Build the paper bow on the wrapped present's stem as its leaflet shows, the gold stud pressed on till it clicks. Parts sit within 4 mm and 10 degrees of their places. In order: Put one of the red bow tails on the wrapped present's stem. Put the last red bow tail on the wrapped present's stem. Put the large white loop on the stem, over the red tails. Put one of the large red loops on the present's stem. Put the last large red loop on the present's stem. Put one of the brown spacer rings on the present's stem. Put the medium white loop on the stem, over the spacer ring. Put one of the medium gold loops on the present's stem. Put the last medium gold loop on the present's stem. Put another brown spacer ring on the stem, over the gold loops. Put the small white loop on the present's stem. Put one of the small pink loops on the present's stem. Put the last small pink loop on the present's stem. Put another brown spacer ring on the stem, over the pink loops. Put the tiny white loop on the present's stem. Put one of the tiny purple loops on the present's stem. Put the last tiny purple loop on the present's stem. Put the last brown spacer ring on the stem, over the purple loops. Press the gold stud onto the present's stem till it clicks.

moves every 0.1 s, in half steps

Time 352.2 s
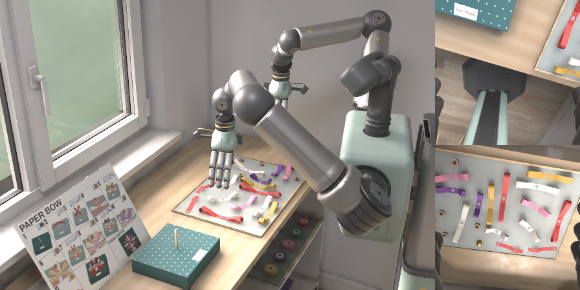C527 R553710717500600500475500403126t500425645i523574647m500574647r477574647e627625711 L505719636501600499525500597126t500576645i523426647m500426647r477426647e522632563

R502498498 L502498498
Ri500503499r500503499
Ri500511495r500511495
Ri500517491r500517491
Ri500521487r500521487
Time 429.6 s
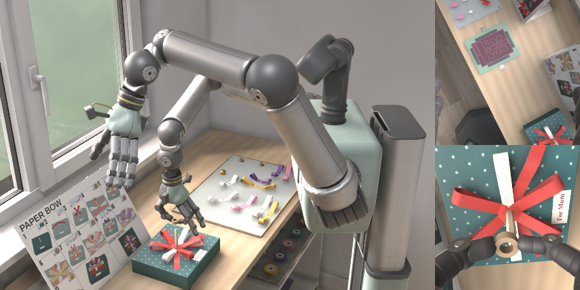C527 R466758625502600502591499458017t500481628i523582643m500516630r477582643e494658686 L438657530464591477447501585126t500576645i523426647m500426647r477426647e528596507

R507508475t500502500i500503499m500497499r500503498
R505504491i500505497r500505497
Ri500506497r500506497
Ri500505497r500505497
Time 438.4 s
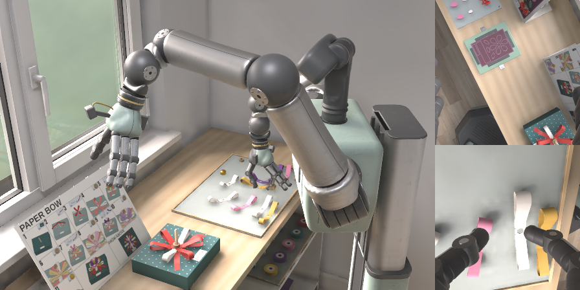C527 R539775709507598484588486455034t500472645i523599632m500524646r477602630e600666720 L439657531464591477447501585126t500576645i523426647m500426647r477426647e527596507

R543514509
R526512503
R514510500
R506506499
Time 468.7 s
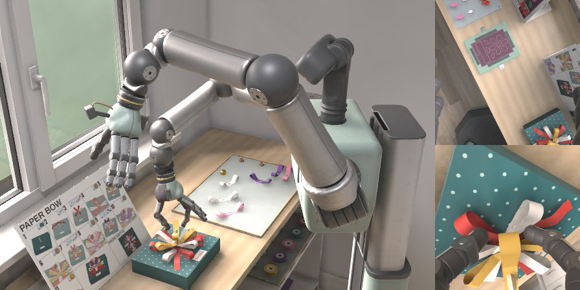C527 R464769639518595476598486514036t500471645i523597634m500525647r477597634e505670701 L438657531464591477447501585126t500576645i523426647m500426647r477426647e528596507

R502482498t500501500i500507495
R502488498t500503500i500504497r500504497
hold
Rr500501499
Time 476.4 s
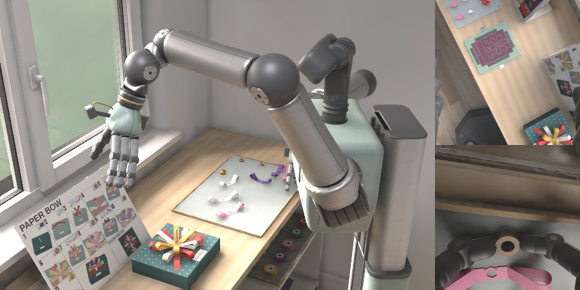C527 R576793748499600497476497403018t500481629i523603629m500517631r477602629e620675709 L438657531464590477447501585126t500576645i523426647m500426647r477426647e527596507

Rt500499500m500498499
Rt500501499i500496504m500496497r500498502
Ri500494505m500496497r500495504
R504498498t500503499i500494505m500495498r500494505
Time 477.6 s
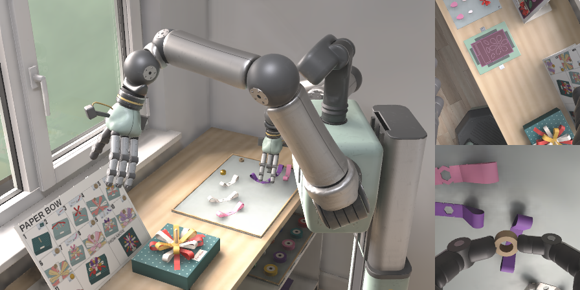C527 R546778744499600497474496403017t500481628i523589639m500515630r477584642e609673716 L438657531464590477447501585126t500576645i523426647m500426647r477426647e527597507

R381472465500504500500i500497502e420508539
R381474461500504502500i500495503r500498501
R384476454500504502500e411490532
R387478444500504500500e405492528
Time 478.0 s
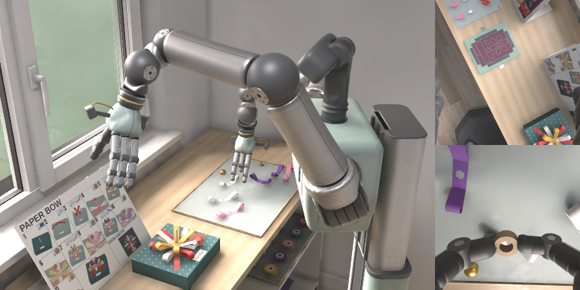C527 R520773735498600497471497404017t500481628i523585642m500515630r477582643e591673723 L438657531464590477447501585126t500576645i523426647m500426647r477426647e527596507

R390482435500506500500e406504520
R394484429t500504499i500498501
R403486422498504500500
R406488412498504502500
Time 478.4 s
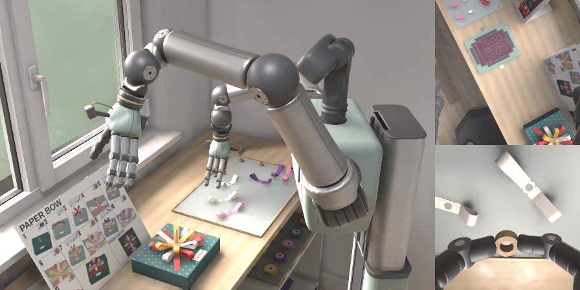C527 R497770719498600497468497405016t500481629i523583643m500515630r477582643e570674727 L438657531464590477447501585126t500576645i523426647m500426647r477426647e527596507

R413488405500504502500
R423488398500504500500
R432480393500504500500
R440470388500506500500e408492482
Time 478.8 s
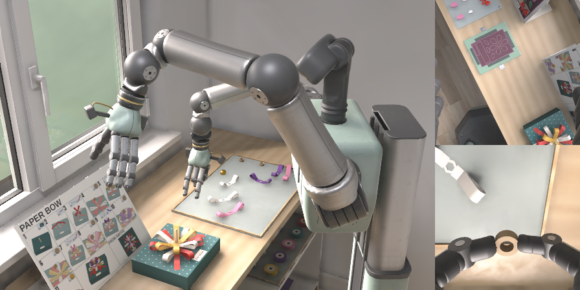C527 R480767697498600498464497407016t500482629i523583643m500515631r477582643e550674725 L438657531464590477447501585126t500576645i523426647m500426647r477426647e527596507

R449464385e411486475
R455464386500504500500
R461472378498504500500e405480462 Le498502504
R468482375498504500500e404460452
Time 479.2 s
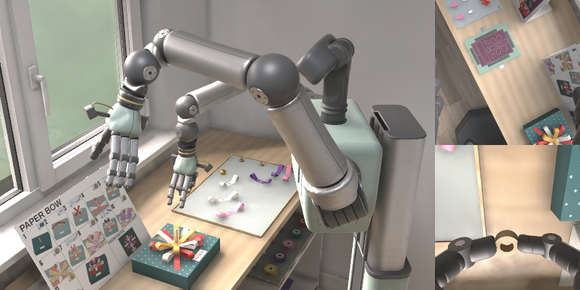C527 R471761671497600498461497408016t500482629i523583643m500515631r477582643e530671719 L438657531464590477447501585126t500576645i523426647m500426647r477426647e528596507

R474486370500504500500e399452439
R482488369500504500500e404456432
R488490373500504500500e412476427
R492492374500504500500e415488419
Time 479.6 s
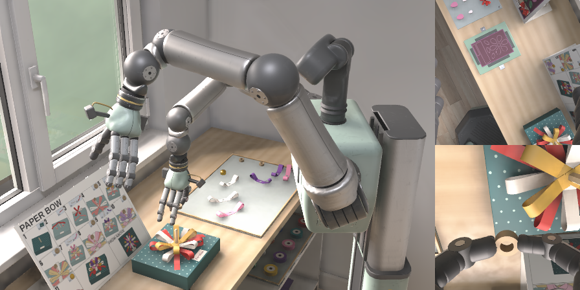C527 R466759647497600499459498409016t500482629i523583643m500515631r477582643e509662704 L438657530464591477447501585126t500576645i523426647m500426647r477426647e528596507

R497498380e425494422
R499502400498502500500
R500504428
R501508458
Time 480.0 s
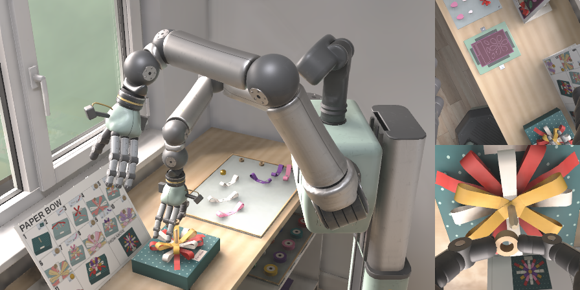C527 R466759625497600499457498410016t500482629i523583643m500515631r477582643e496661689 L438657530464591477447501585126t500576645i523426647m500426647r477426647e528596507

R502506482
hold
hold
hold
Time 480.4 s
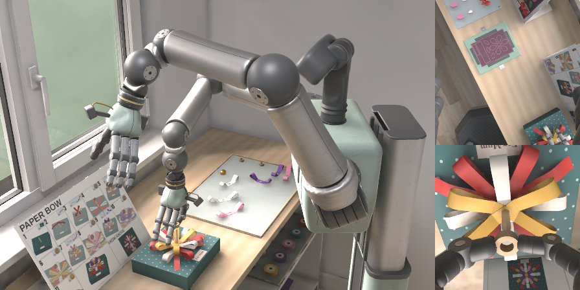C527 R466760623497600498457497410016t500482629i523583643m500515631r477582643e495662688 L438657531464590477447501585126t500576645i523426647m500426647r477426647e528596507

R504502500502500500500
R504508500502500498500
R502512500502500498500
R502512500
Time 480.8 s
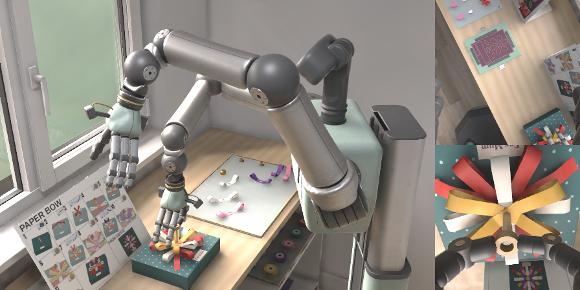C527 R466762623498600500457499410016t500482629i523583643m500515631r477582643e494663687 L438657530464591477447501585126t500576645i523426647m500426647r477426647e528596507

R502512500
R502514500
R502518500
R502524500
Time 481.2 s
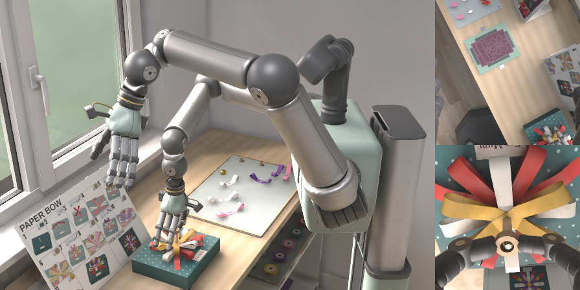C527 R466766623498600500457499410016t500482629i523583643m500516631r477582643e494665686 L438657530464591477447501585126t500576645i523426647m500426647r477426647e528596507

R504530500
R504532500
R502530500
R502526500
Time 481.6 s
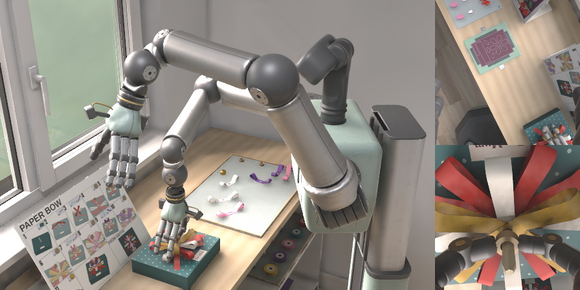C527 R466773623498600500457499410016t500482629i523583643m500516631r477582643e493669685 L438657530464591477447501585126t500576645i523426647m500426647r477426647e528596507

R504514500
hold
hold
R502502500t500502499i500499500m500496499
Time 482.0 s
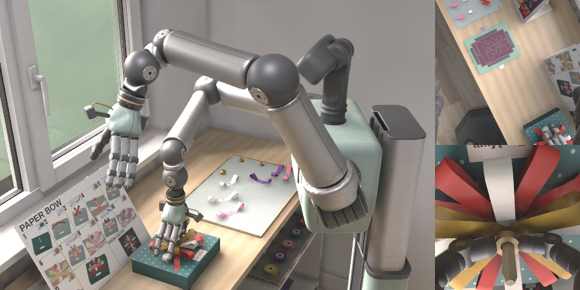C527 R466774623498600500457499410016t500482629i523583643m500516631r477582643e493670685 L438657530464591477447501585126t500576645i523426647m500426647r477426647e528596507

R502504500t500501500m500499500
R502504500t500499500i500501500m500500499
R502500500i500501500m500500499
Rt500498500m500501500
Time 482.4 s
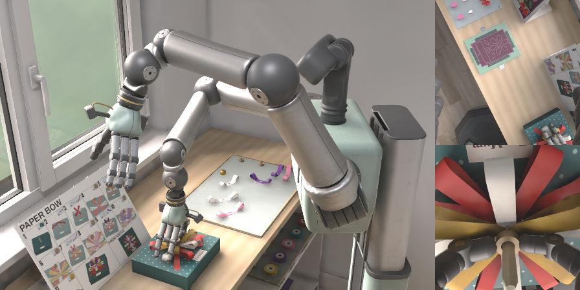C527 R466775623498600500457499410018t500481629i523584643m500517631r477582643e493671685 L438657530464591477447501585126t500576645i523426647m500426647r477426647e528596507

R502496500t500498500m500501500
R502488500t500496500m500503500e498486498
R502474502t500492500i500506496m500507499r500507496 Le494502499
R497458508i500512492m500507499r500513492
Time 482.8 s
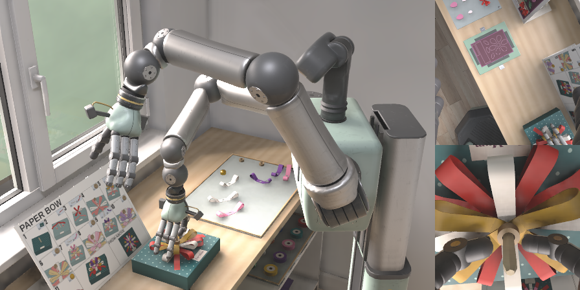C527 R466772623498600499457498410025t500478628i523584642m500520631r477583642e493669685 L438656531464590477447501585126t500576645i523426647m500426647r477426647e527595506

R496448519t500495500i500513491m500505500r500515490
R494452517500498500500i500512491r500513491
R497470512i500509493r500509493
R501484506
